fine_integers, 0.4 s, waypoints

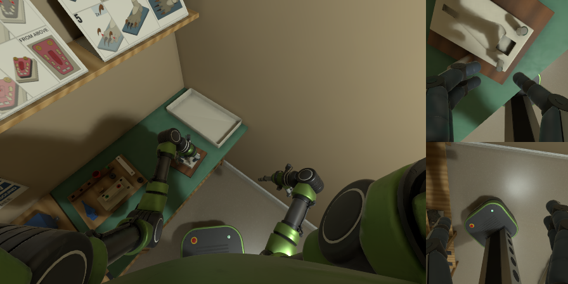R 326 -332 107, 6 -4 -100, -54 -84 0, 126, tips 0 -75 146, 12 74 147, -12 74 147. L 509 88 110, 7 8 -99, -19 -98 -9, 44, tips 0 31 146, 12 -30 146, -12 -30 147. Base. Camera 101 -7 970, 50 -5 -86, -9 -100 0
32623,-33202,10675,29947,-8737,1000,12610,0,-7486,14559,1151,7364,14673,-1152,7364,14673,50889,8817,11000,-30365,3033,-1004,4382,0,3105,14563,1151,-2998,14646,-1151,-2977,14677,0,0,0

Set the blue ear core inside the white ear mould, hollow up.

32536,-33149,10727,29941,-8735,1012,12610,0,-7483,14560,1152,7360,14675,-1151,7360,14675,44327,23733,15303,-29768,-234,-6838,4375,0,3122,14537,1152,-3009,14639,-1152,-3037,14668,5,-8,-3
